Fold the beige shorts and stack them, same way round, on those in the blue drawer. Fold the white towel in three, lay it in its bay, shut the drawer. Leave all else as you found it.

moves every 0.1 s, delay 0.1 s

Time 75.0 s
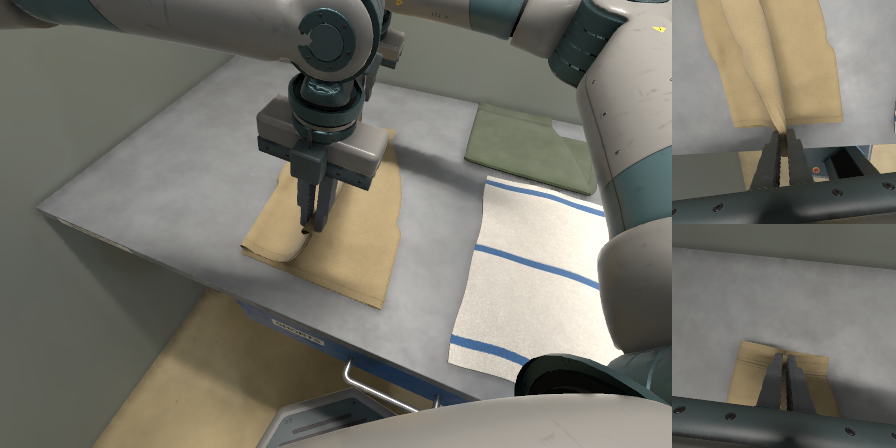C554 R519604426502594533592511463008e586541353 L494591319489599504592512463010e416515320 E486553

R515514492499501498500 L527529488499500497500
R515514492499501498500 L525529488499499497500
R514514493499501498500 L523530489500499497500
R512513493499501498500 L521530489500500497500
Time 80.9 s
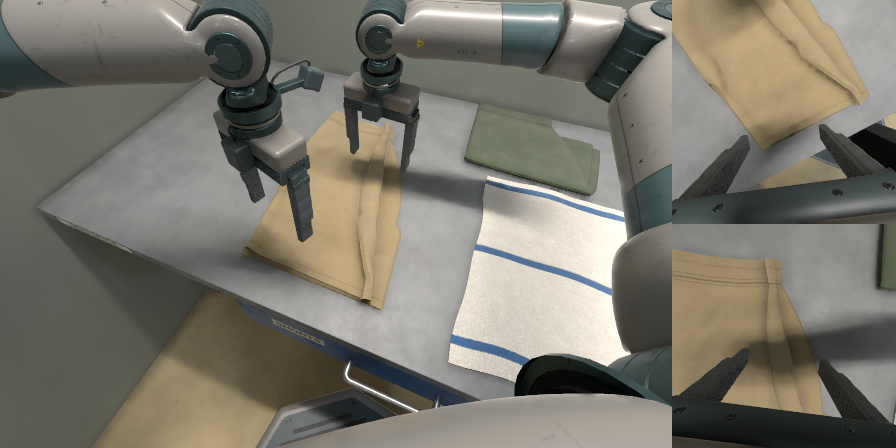C554 R525615380509599505585495447110e598545349 L475600332502600499569497428109e393533316 E486553

R495504460492503503500 L438487536501524502500
R495505468494503502500 L441488535501523501500
R495506477 L445489532502522501500
R495509483 L450491529502520501500
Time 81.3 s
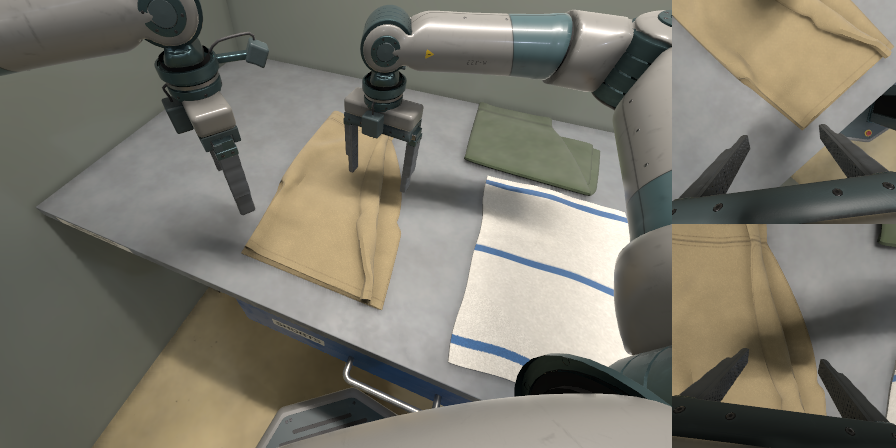C554 R523616367506600497583493444110e601547348 L455596344501600499547498412109e380534308 E486553

R496512487 L456492525502518501500
R496514490 L463493521501515501500
R497513492 L473495516501511501500
R498510494 L481496511501507501500
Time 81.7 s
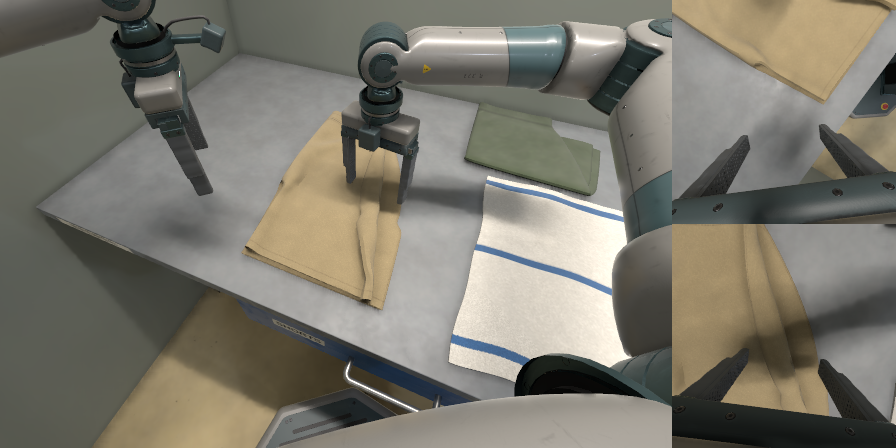C554 R522621363506600496582493444110e601550348 L440593353501600500527499404109e372535303 E486553

R499506496
L495498502
hold
hold
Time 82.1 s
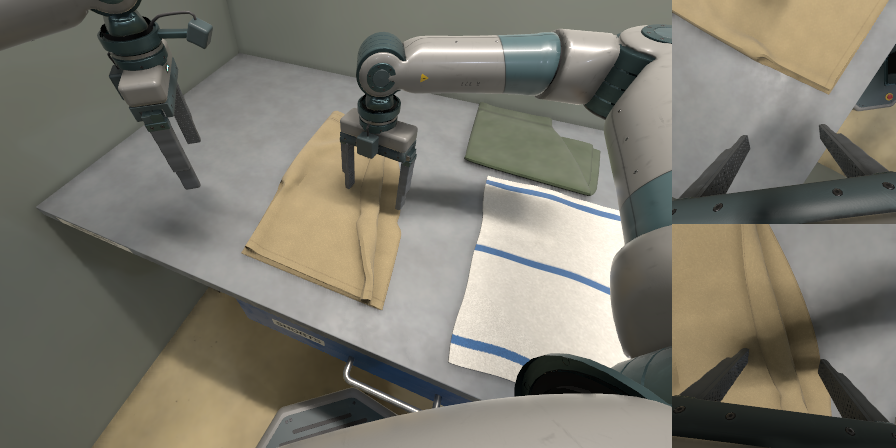C554 R521623362506600496582493444110e601551348 L438593355500600500524500403109e372535302 E486553

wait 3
L501499499
hold
hold
L501500499
hold
hold
R502499497 L500499499
R505500494
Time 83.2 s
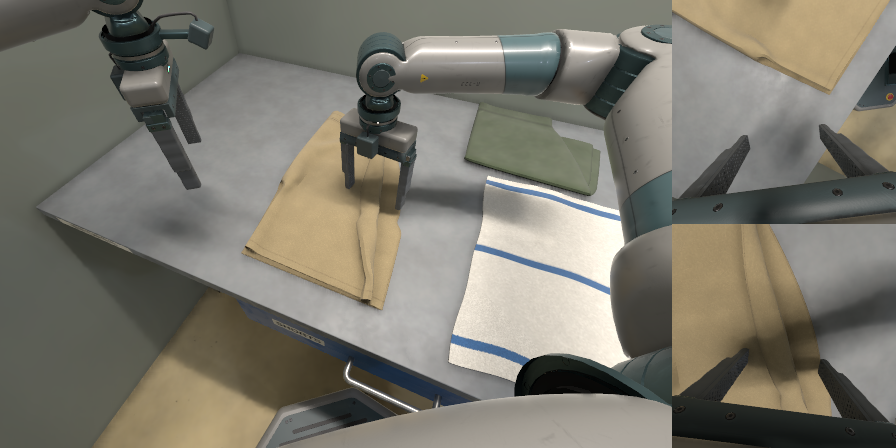C554 R521623362506600496582493444110e601551348 L438593355500600500525500403109e372535302 E486553

R509501491
R511501488
R513500487
R513500487e513499494
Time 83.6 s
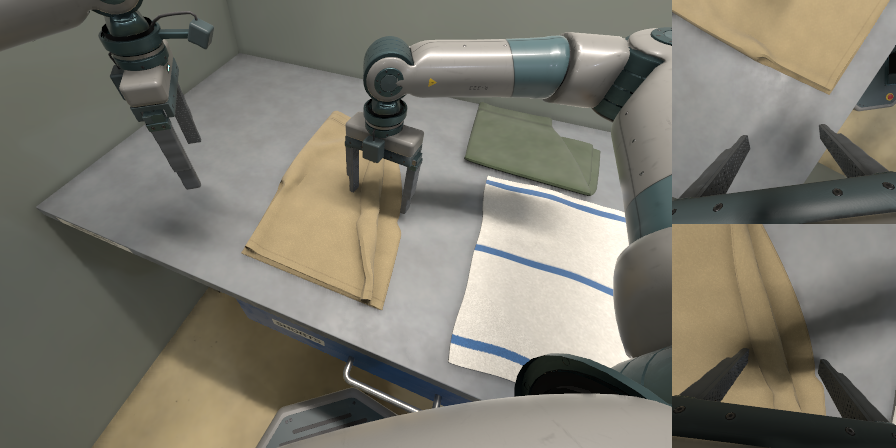C554 R524623360506600496583493444110e603551347 L438593355500600500525500403109e372535302 E486553

R514499487e515498493
R515499487e514498493
R516499487
R517499487
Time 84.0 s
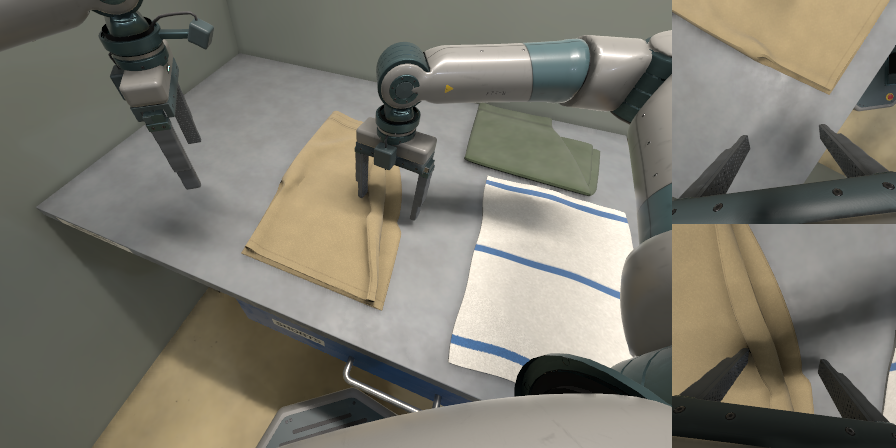C554 R529624356506600496583493444110e608551345 L438593355500600500525500403109e372535302 E486553

R518499486
R518499486
R518499486
R518499486
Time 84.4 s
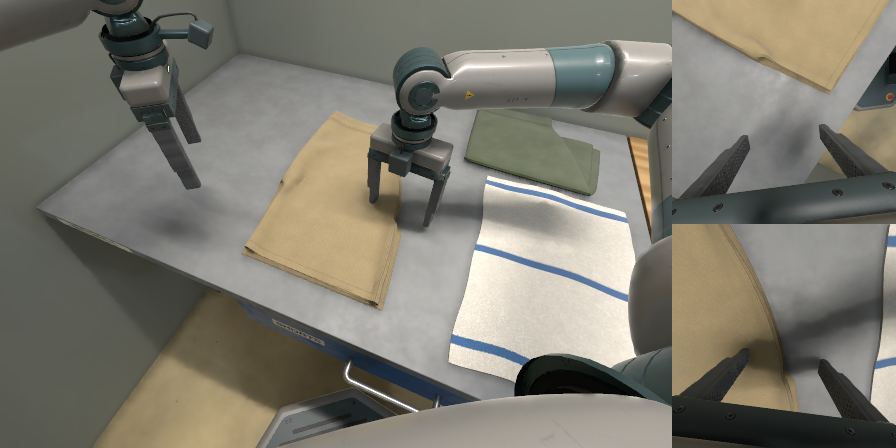C554 R535623351506600496583493444110e614551341 L438593355500600500525500403109e372535302 E486553

R519499486
R519499486
R520499486
R520499486
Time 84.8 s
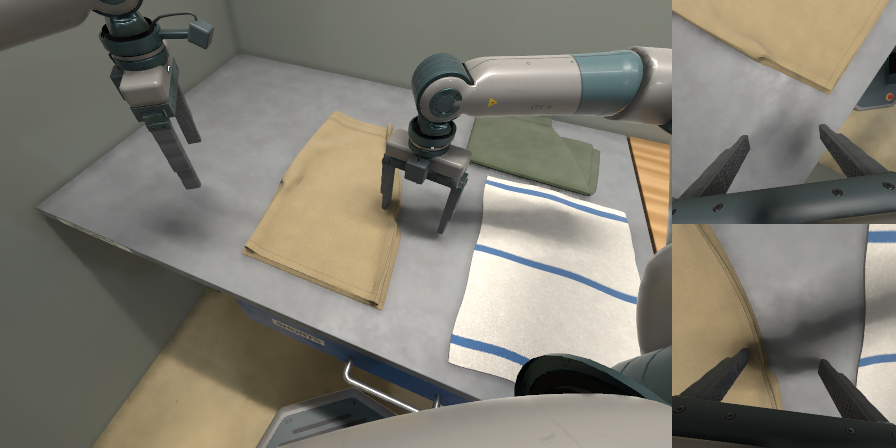C554 R541623347506600496582493444110e620551337 L438593355500600500525500403109e372535303 E486553

R520498486
R517496487
R514492488
R510486490
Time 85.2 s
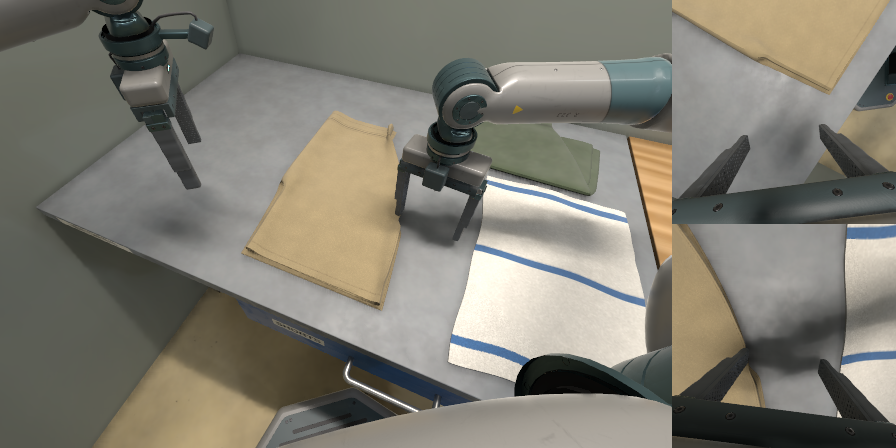C554 R547623343505600496583493444110e626551332 L438593355500600500525500403109e372535303 E486553

R507478491
R505470492e504485496
R504466492e502483497
R503466492e502482497
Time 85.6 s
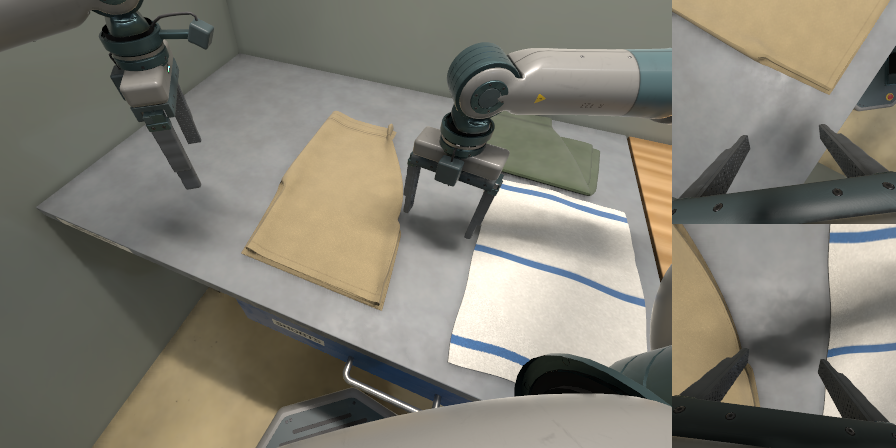C554 R550616340505600496583493444110e629549330 L438593355500600500525500403109e372536303 E486553

R502471494
R501477496
R500486497
hold
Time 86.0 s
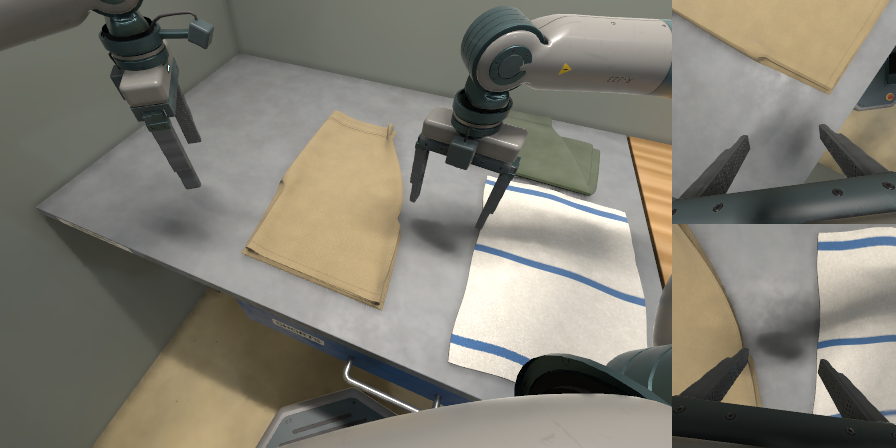C554 R550607339505600496583493444110e630543329 L438593355500600500525500403109e372535303 E486553

hold
hold
R499499504
R498499510501499500500
R495500520501499499500
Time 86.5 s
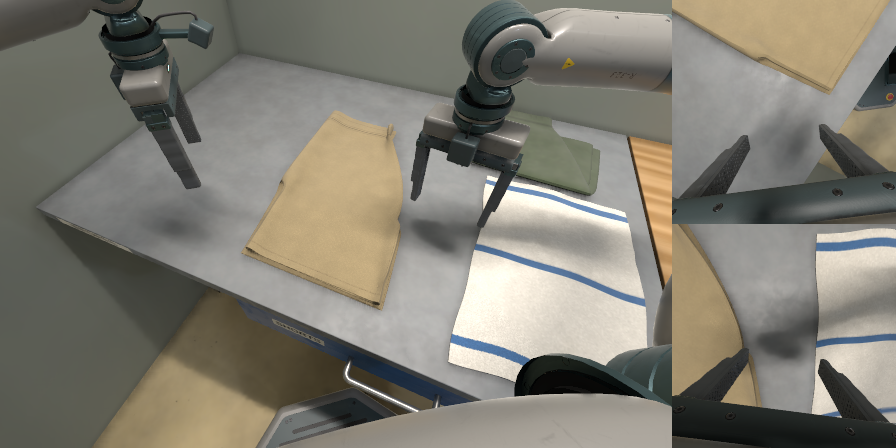C554 R550606339506600496583493444110e630543329 L438593355500600500525500403109e372535303 E486553

R493500529502498499500
R491501540503498498500
R490501548504497498500e479500517
R489501556504497498500e475497519
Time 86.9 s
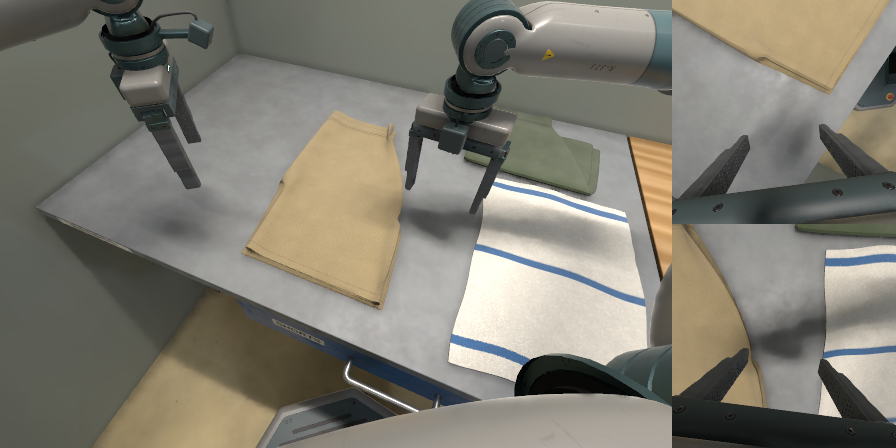C554 R549606348507600498583493445110e627543332 L438593355500600500525500403109e372535303 E486553

R488501562505497498500
R487502567505497498500
R487502569506497497500
R487502570505496497500
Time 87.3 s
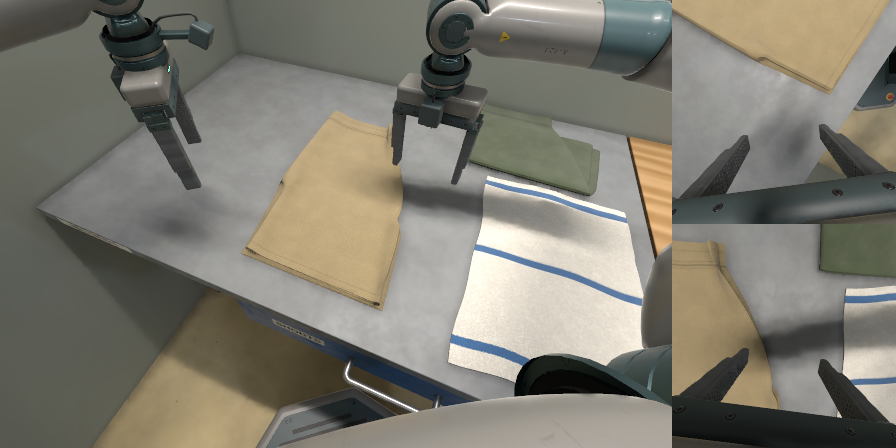C554 R545607367509600502585493448110e619543338 L438593355500600500525500403109e372535303 E486553

R488502569506496497500
R488503566506496498500
R490504562505497498500e466500517
R491504556505497498500
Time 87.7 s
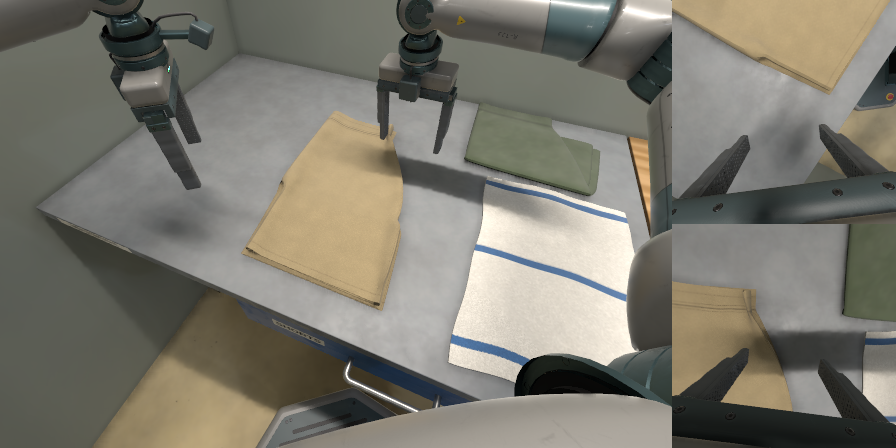C554 R541608390512599507587493451110e608544345 L438593355500600500525500403109e372535302 E486553

R493503549
R496503539504498499500
R499504529503499499500
R501507520
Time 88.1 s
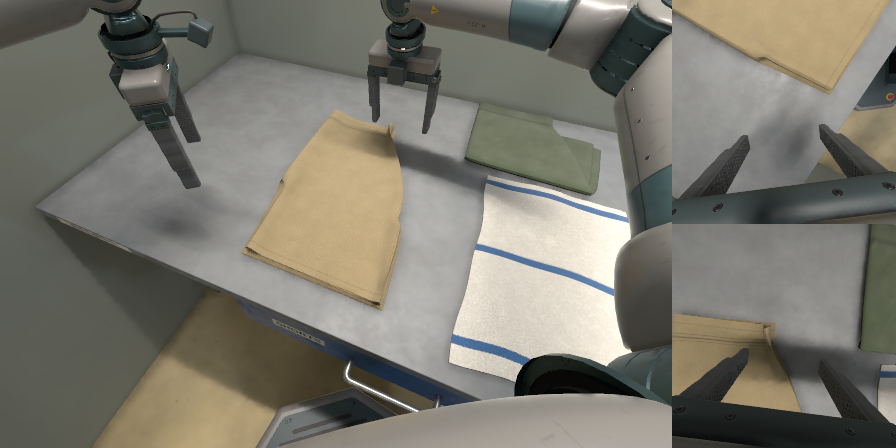C554 R539609407513599510588493453110e598543349 L438592355500600500525500403109e372535302 E486553

R502510513
R502513509
R503516507
R503517505
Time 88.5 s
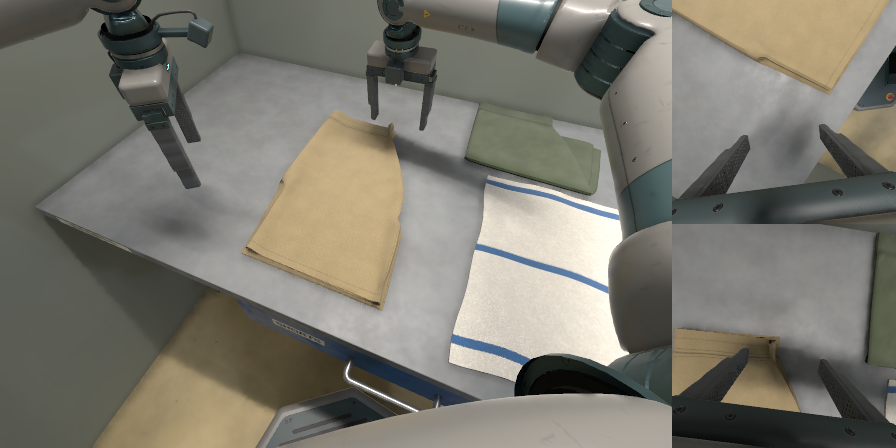C554 R539613413514598511588493453110e595545350 L438592355500600500525500403109e372535302 E486553

R502517504
R501514503
R501510502
R502506500
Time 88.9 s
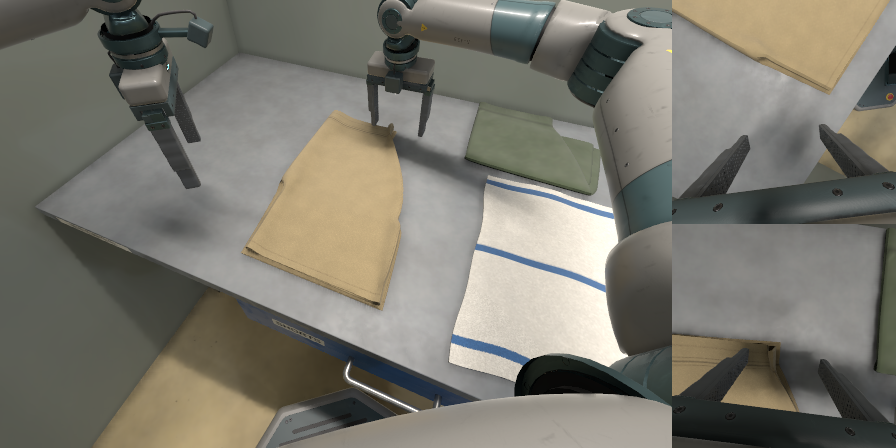C554 R540619415514598512588493454110e595548351 L438592355500600500525500403109e372535302 E486553

R503503498
R506500496
R508499495
R511499494
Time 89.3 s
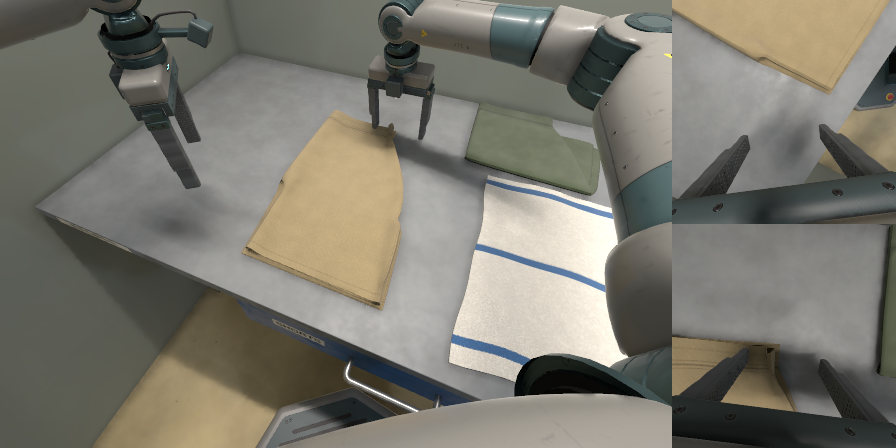C554 R541620415514598512588493453110e596549350 L438592355500600500525500403109e372535302 E486553

R512499493
R514499493
R515499493
R515499492
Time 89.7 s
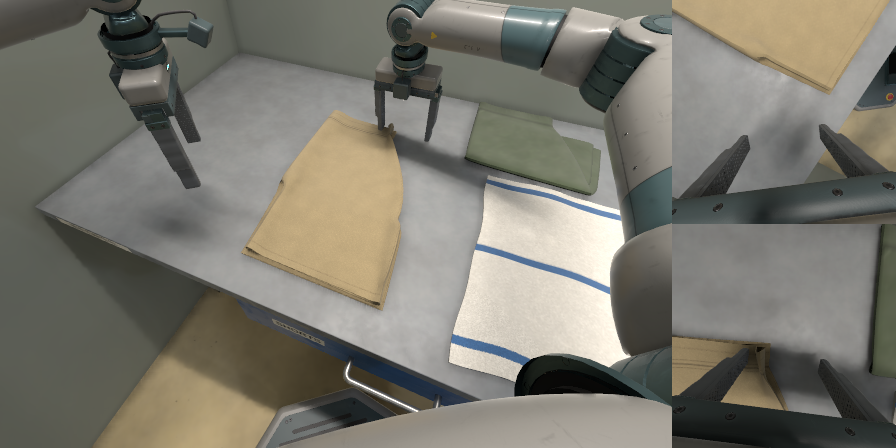C554 R545621413514598512588493453110e600549349 L438592355500600500525500403109e372535302 E486553

R515499492
R516499492
R516499491
R515498491
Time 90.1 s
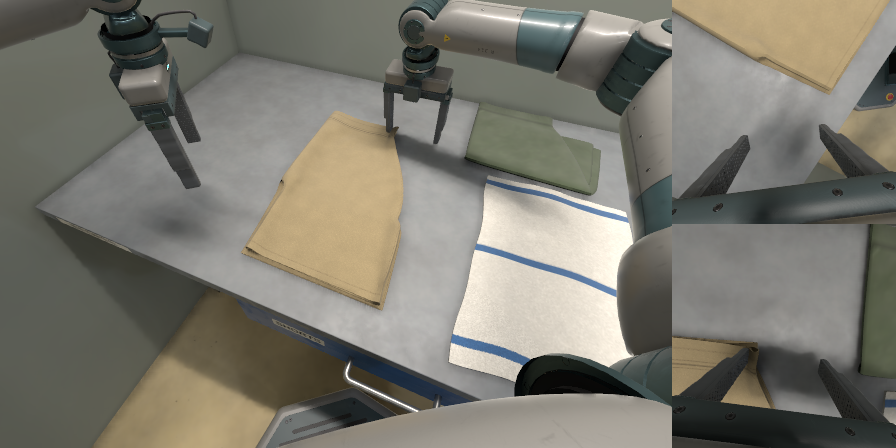C554 R550621411514598512588493454110e605549346 L438592355500600500525500403109e372535302 E486553

R513498491
R510494490
R507488490
R504479488
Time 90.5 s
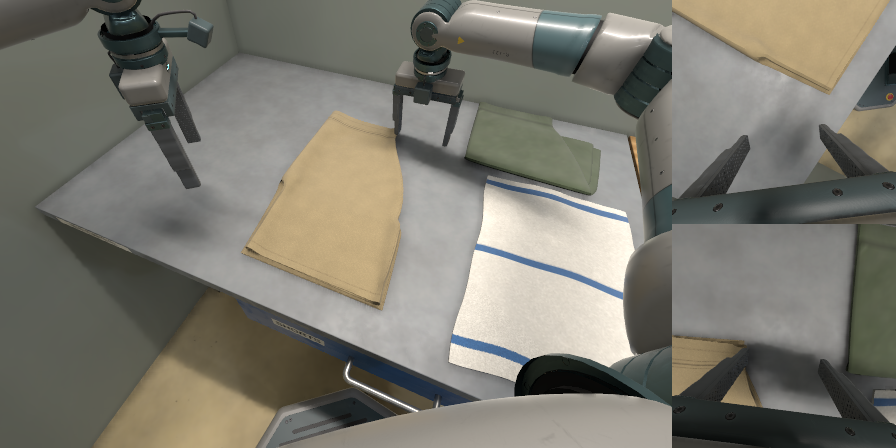C554 R555620408514598512588493453110e609549344 L438592355500600500525500403109e372535302 E486553

R503472487
R501467487
R500467487
R499471489
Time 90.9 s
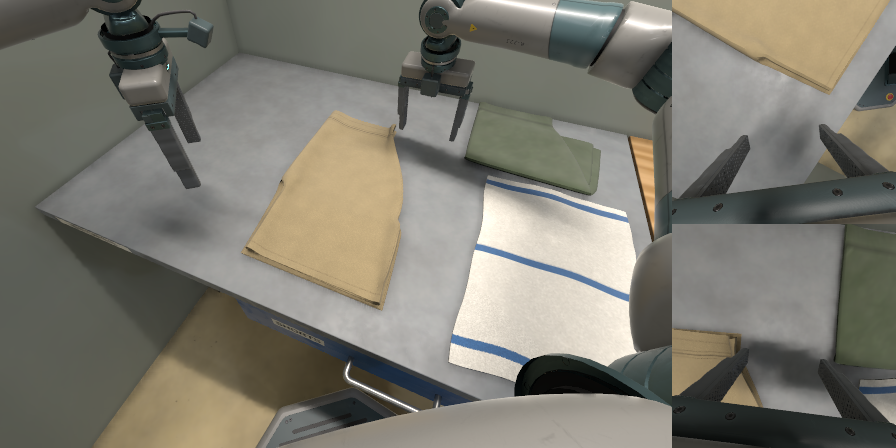C554 R556613404514598512588493454110e612545342 L438592355500600500525500403109e372535302 E486553

R499477491
hold
R499492497
R500497498
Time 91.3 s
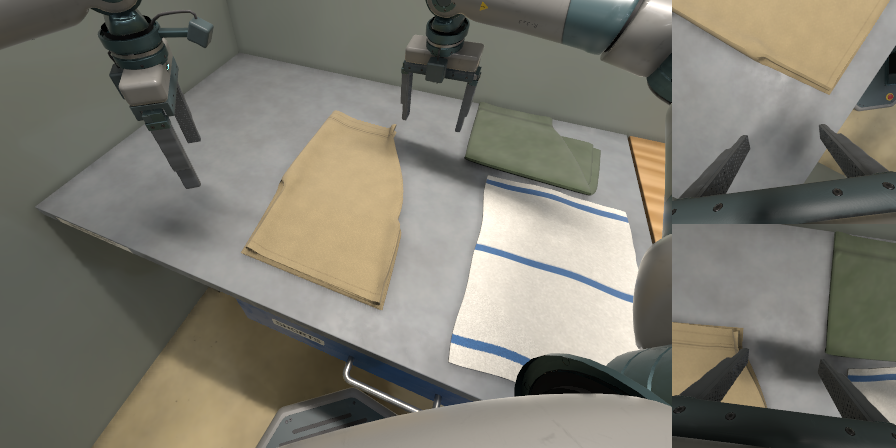C554 R556605402514598512588493453110e614542341 L438592355500600500525500403109e372535302 E486553

hold
hold
R497499500501501500493
R494499501501502501500
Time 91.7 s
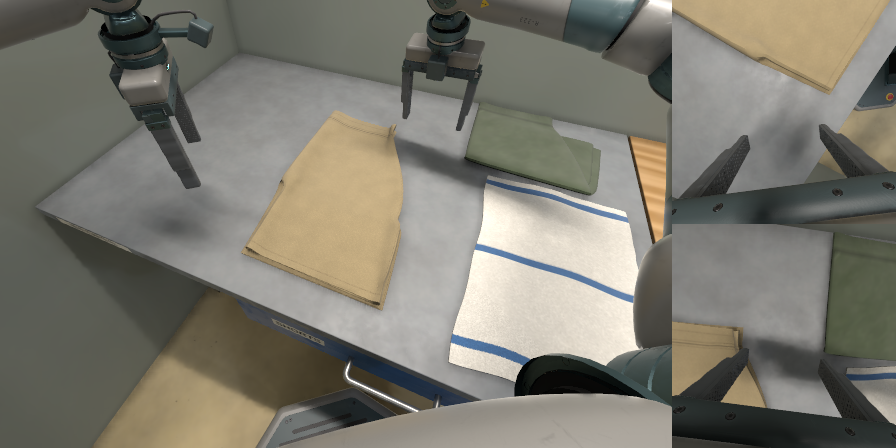C554 R556604402514598512588493453105e614542341 L438592355500600500525500403109e372535302 E486553

R488499503502504503493
R483499506502507504500e488498507
R476499508503510505493
R471499511504512506500
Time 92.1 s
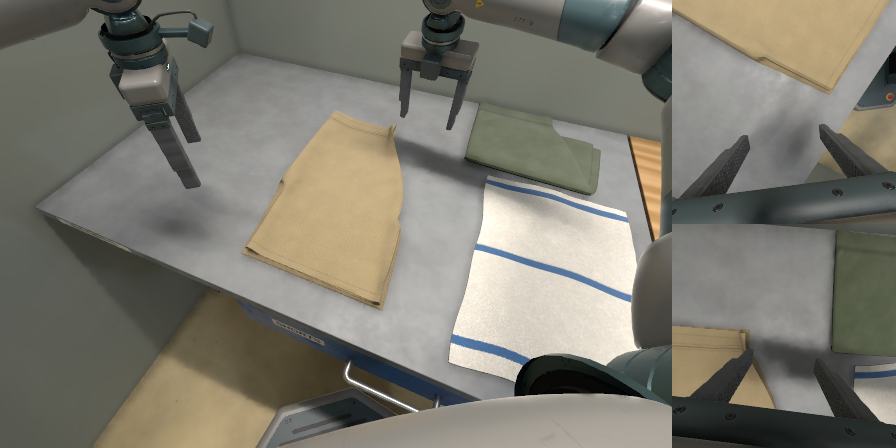C554 R552605403512598513586497449089e612542342 L438593355500600500525500403109e372535302 E486553

R466499512505514507493
R464499514505515508500
R460499515506516509493
R458499517506517510500
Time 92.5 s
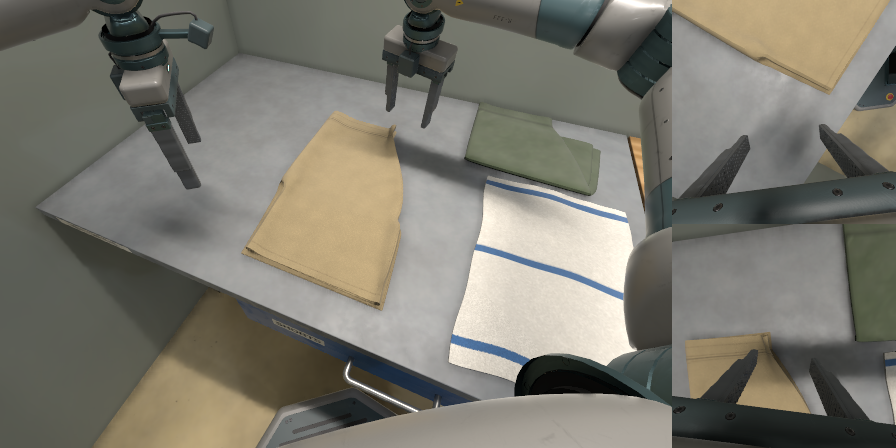C554 R541605408506598516576506436075e606542345 L438593355500600500525500403109e372535302 E486553

R456499517506518510493
R455499518506519510500
R455499518506519510493
R456498518507518510500
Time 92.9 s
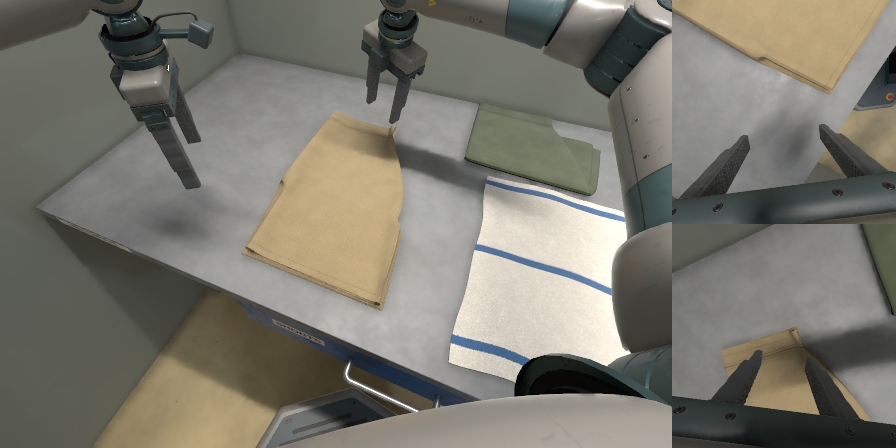C554 R527605414500598522560518422061e598544349 L438593355500600500525500403109e372535302 E486553

R458498517507517510493
R460498516506517510500
R463499515506516509493
R466498514505514508500
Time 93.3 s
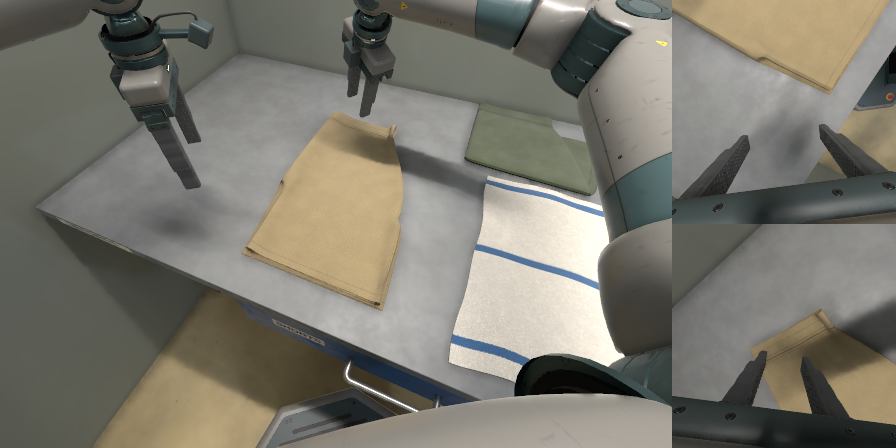C554 R513605420494595529541529413047e589545353 L438593355500600500525500403109e372535302 E486553

R471498512505512507493
R476498510504510506500
R482498507503507505493
R488499504502505503500
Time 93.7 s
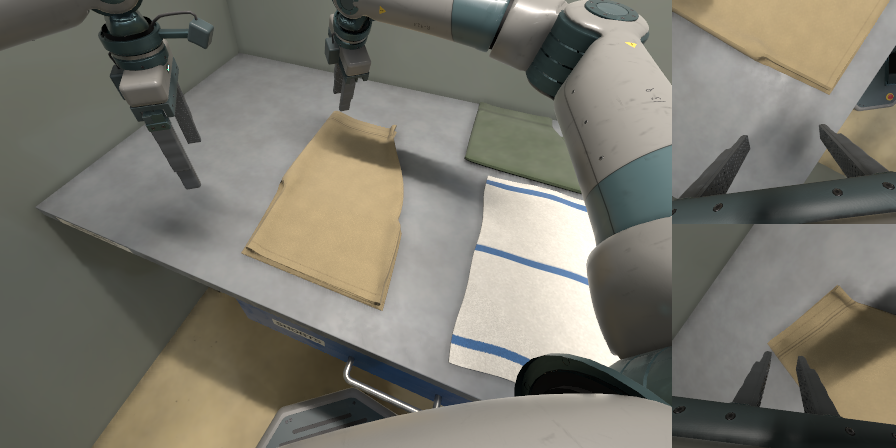C554 R504605424492593535526536410033e582547355 L438593355500600500525500403109e372535302 E486553

R494499502501503502497
R497499500
hold
hold
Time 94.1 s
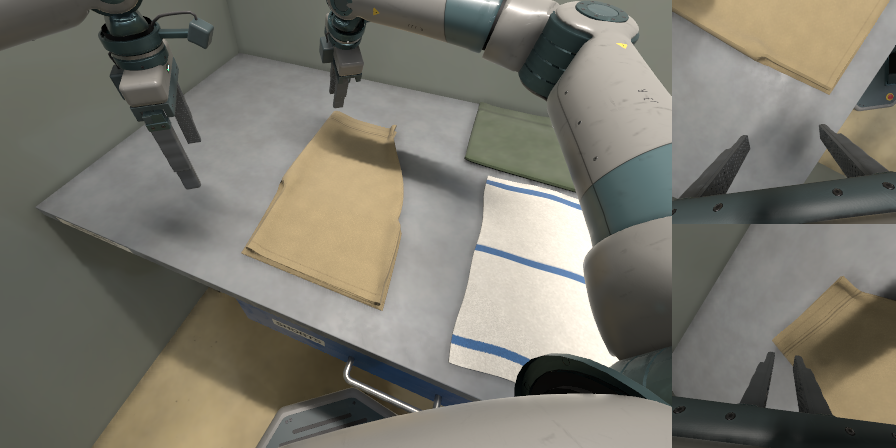C554 R501605425491593536522537410030e580547355 L438593355500600500525500403109e372535302 E486553

hold
B497502498
B492506495
B487510491
B482514487
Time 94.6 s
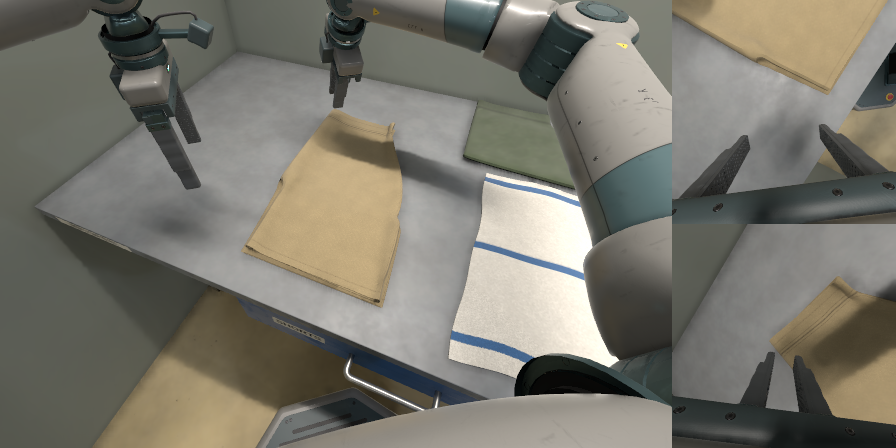C554 R501605425491593536522537410030e579547355 L438593355500600500525500403109e372535302 E486553

B476518483
B471522480
B467525476
B462528473
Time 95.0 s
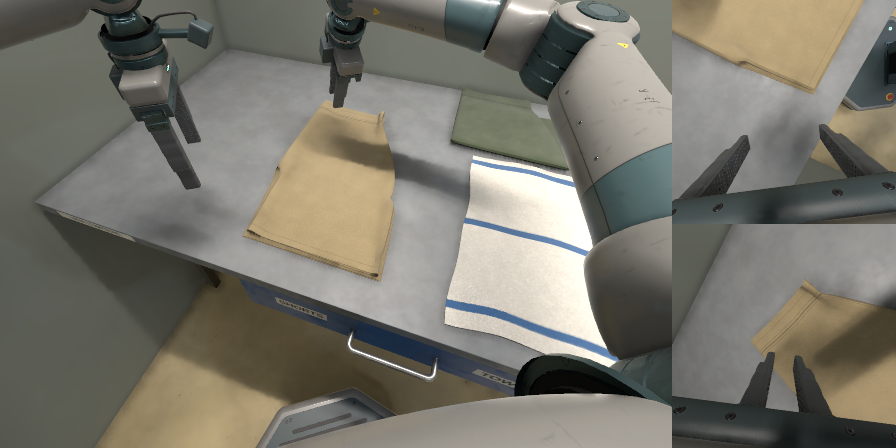C554 R501605425491593536522537410030e579547357 L438593355500600500525500403109e372535303 E486553

B458532470
B455535468
B452538465
B449540464
